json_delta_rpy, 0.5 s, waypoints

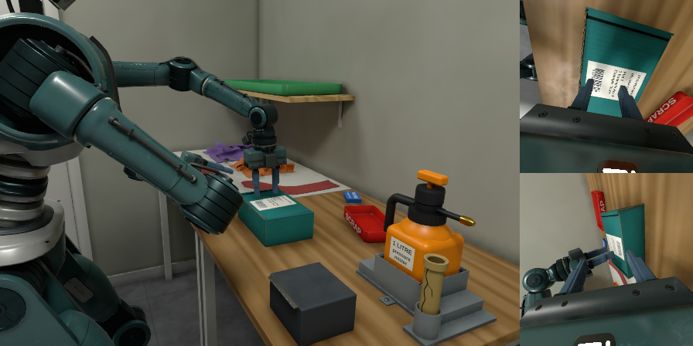R 390 -4 160, 93 0 -36, -36 1 -93, 70. L 532 42 114, 4 0 -100, 100 -2 4, 45. Base. Camera 129 -842 442, 38 88 -28, 92 -40 0

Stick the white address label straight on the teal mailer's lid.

{"right": {"position": {"x": -0.2, "y": 0.1, "z": 0.2}, "rotation": {"roll": -0.1, "pitch": 0.0, "yaw": -0.2}}, "left": {"position": {"x": -18.8, "y": 69.1, "z": 68.1}, "rotation": {"roll": 0.0, "pitch": 0.5, "yaw": 0.0}, "grip": 0.69}}
